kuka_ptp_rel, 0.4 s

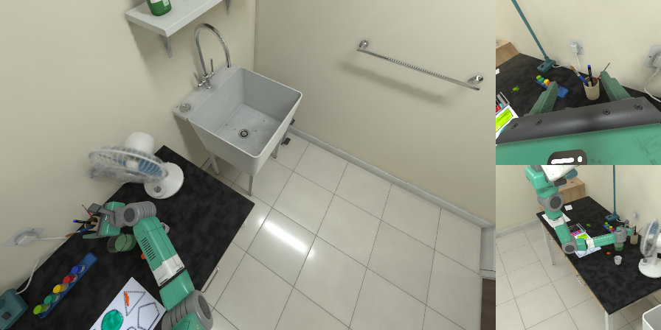R joints -100 4 30 92 64 -64 -74, -9 550 227, -61 73 -31, 77 64 0, 80. Torso joints 317. Base. Camera 251 33 869, 36 23 -91, 55 -84 0

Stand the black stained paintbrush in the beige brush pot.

END
